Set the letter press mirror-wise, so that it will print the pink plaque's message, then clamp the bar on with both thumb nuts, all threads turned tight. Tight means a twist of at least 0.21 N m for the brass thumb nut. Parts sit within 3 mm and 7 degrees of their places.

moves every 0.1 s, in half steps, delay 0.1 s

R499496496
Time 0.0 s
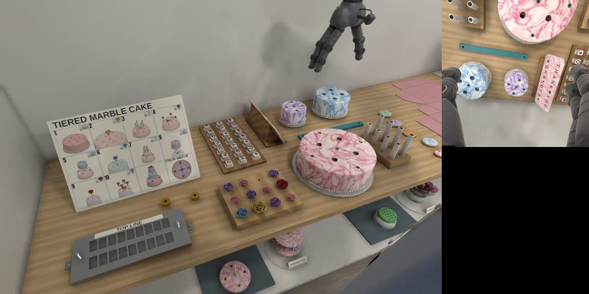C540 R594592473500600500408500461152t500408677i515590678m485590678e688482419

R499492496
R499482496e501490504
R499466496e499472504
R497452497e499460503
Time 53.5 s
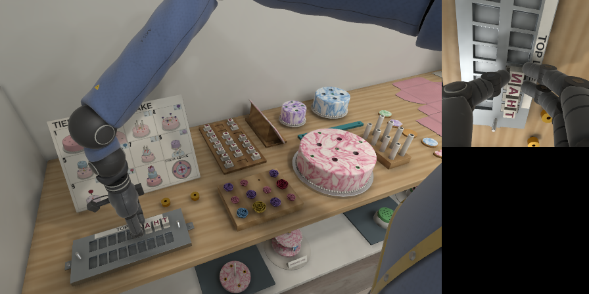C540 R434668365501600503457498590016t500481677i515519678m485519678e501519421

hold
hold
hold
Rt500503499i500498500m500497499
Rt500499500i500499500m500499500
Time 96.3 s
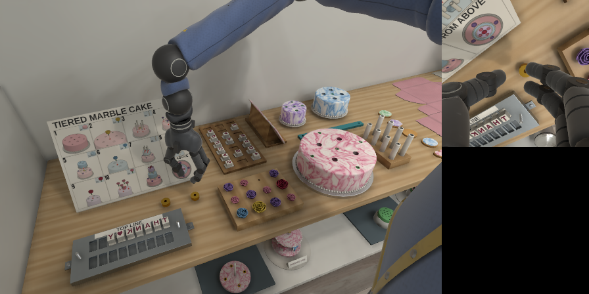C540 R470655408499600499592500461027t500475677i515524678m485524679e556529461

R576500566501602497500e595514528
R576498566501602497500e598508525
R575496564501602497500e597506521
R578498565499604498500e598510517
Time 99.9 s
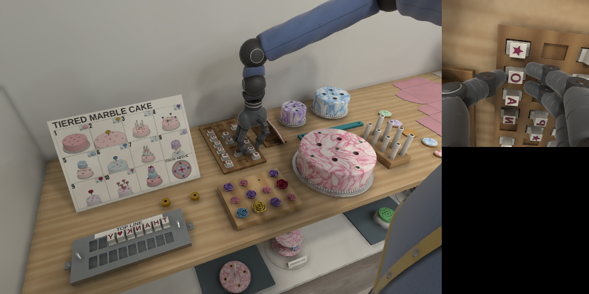C540 R523669456501600500408501460027t500475677i515524678m485524679e621540470

hold
R499498496
Rt500505500i500496500m500494499
R501498496
Rt500505500i500496500m500494500
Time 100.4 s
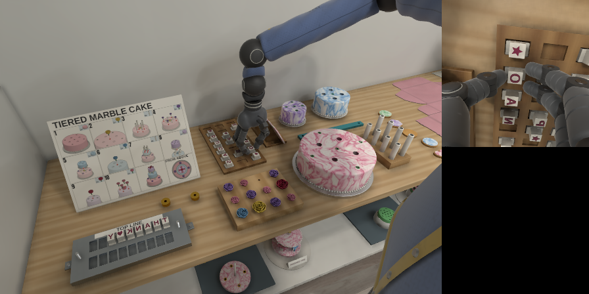C540 R523670456501600500408501460022t500477677i515522678m485522678e621540470

Rt500501500i500496500m500495500
R501496496i500496500m500501500
Ri500495500m500501499
R499488498t500502499i500499500m500498499
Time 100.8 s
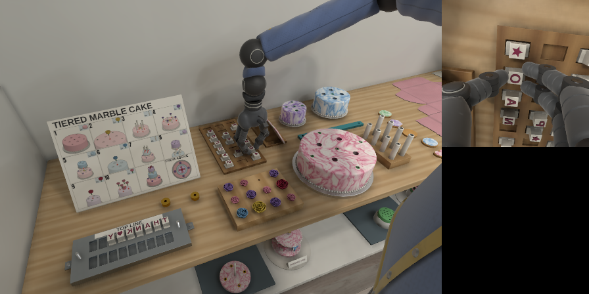C540 R523670456501600500409501460018t500478677i515518678m485520678e621540470

R499472498t500506498i500498499m500495499
R491454492501494502500
R479440482501484502500e492476502
R460440462500458500500i500497499e466474505
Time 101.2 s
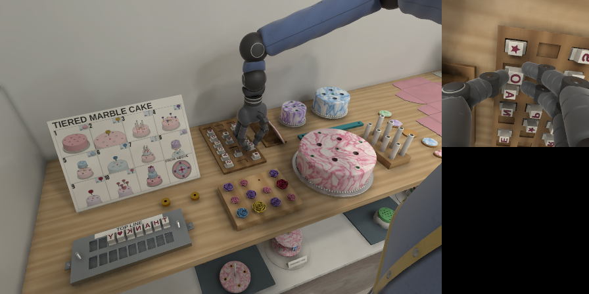C540 R522663455499600501410500457017t500479677i515518678m485519678e622538470

R440454444499426498500m500495499e432482505
R423472432499406498500t500505498e411490504
R420488427500398500500t500506498i500496498m500494498e403498500
R419496425500398500500e405498497
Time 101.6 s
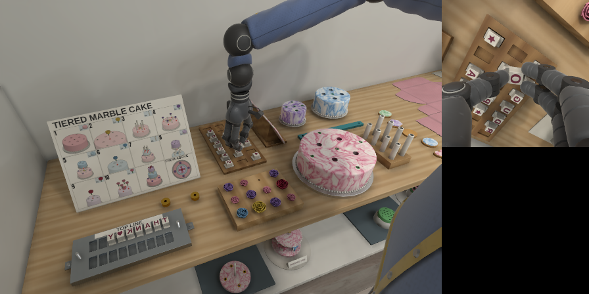C540 R509655443500600500446500416016t500480676i515518678m485519679e609534471

R419498425500398500500e399496493
R419498425500398500500i500497499e395498488
R419496425498398501500e396496483
R418498423498396501500e392492478
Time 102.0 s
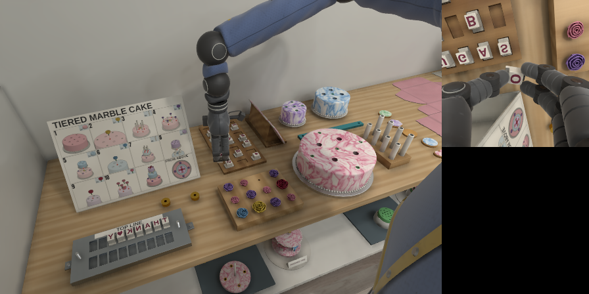C540 R491655428500600500518500402016t500480676i515517677m485518678e587533469

R419496425500396500500
R417496426501398502500
R417496426499400503500
R419498425498398501500e394486459
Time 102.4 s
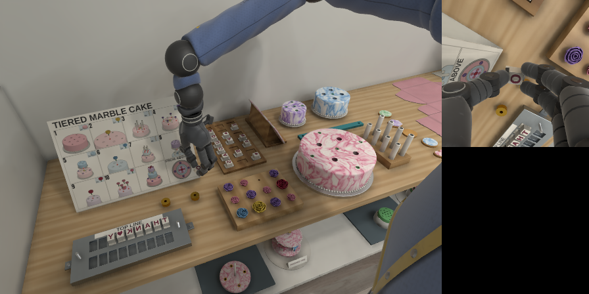C540 R473655413501600499581499442016t500480676i515517677m485518678e563531464

R420496427500398500500
R419496425500396500500
R418498423501396502500
R417496426501396502500e399478436
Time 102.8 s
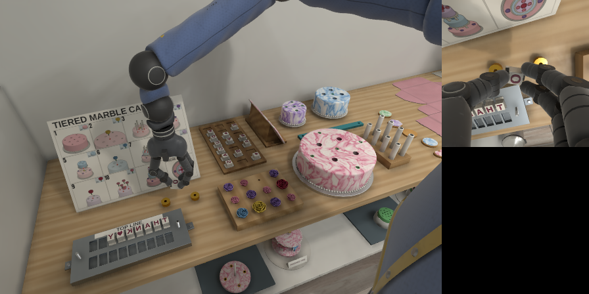C540 R456655397502600500599498513016t500480676i515517677m485518678e540527454

R420496427500398500500e402472433
R419496425500398500500
R419498425501398502500
R419498425501398502500
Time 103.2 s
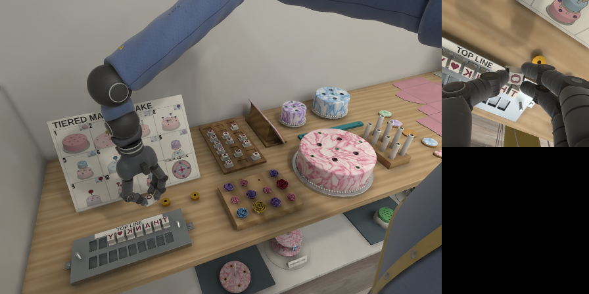C540 R438655382502600501563498578016t500480676i515517677m485518678e518522439

R419496425501398502500
R420498427501398502500
R420502427500398500500e425474406
R428514433500414500500
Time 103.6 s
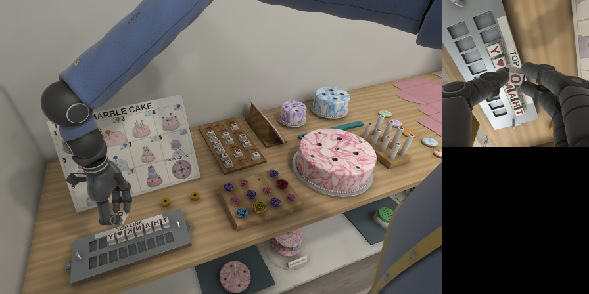C540 R421656367501600502493498600016t500480676i515517677m485518678e501517421

R440528446501442502500
R463540464501468502500
R481540481
R494528494
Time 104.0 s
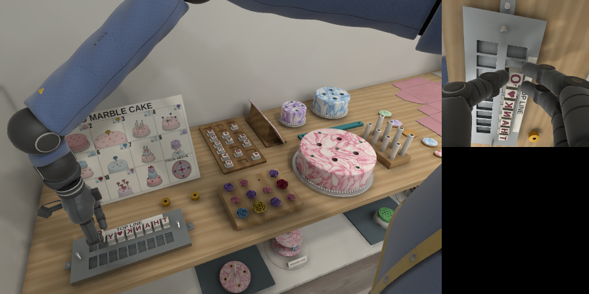C540 R409663356500600503456498590016t500480676i515517677m485518678e489517405

R501512497m500493497
hold
hold
hold
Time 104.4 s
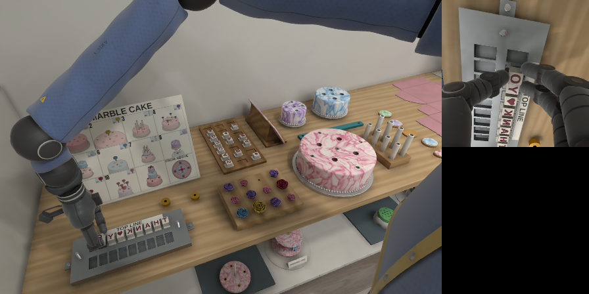C540 R409665356500600502456498590015t500480677i515517677m485518678e488520403

hold
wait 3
R503498497
hold
hold
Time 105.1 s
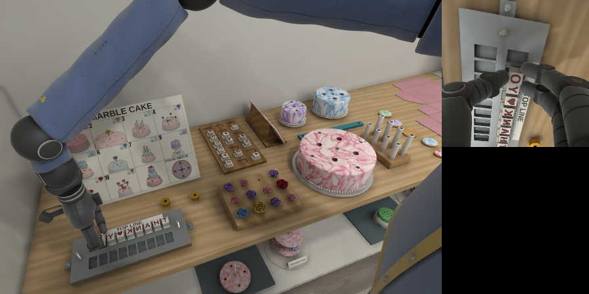C540 R409665356500600502456498590015t500480677i515517677m485518678e488520403

hold
R501500497500498500500
R501504497503494501500
R499506498
R499508498
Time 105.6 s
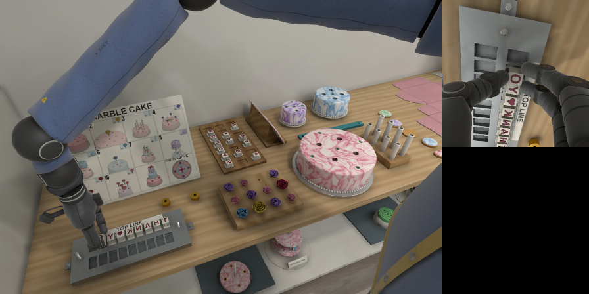C540 R409666356499600503455497589015t500480677i515517677m485518678e488520403

R501508497
R501508497
hold
R501500497
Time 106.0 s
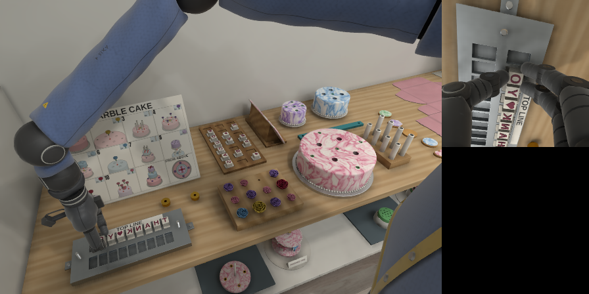C540 R409668356499600503454497589015t500480677i515517677m485518678e487521403

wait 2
Rt500503499i500499500m500497499
Rt500499500i500499500m500499500
Rt500498500i500502500m500501500
Rt500497500i500503500m500503500
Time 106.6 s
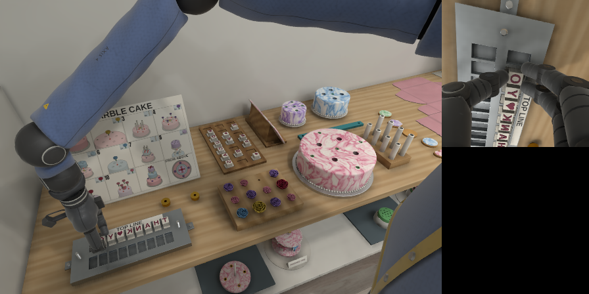C540 R409669356499600503454496589017t500478677i515517678m485519678e487522403

Rt500497500i500505500m500504500
hold
Ri500503500m500503500
Ri500502500
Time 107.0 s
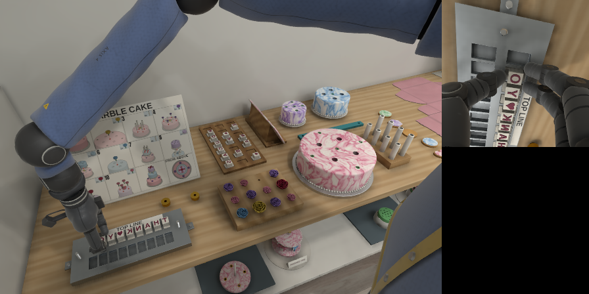C540 R409669356499600503454496589025t500475677i515522678m485523678e487522403

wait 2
R502488499
R504472501
R516458510500510500500
R537450524500526500500
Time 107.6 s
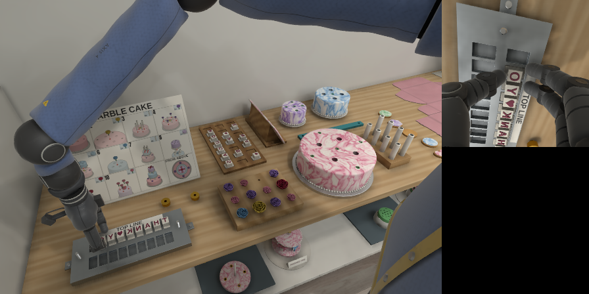C540 R410666357499600503454496589026t500475677i515523678m485524678e488520404

R556456543500552500500
R570474553499580498500
R579490561497598499500
R580496560497602499500
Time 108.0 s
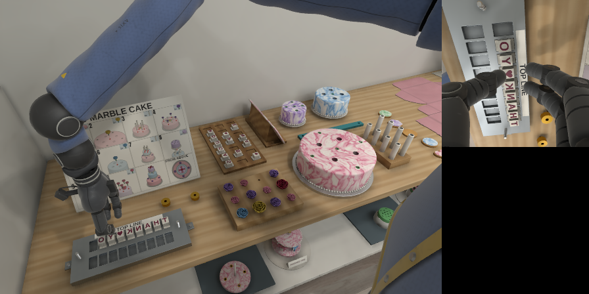C540 R420658365500600504489496599026t500475677i515523678m485524678e497517417

R580498560499602498500
R580498558499602498500
R582498559500604500500
R584498563500606500500
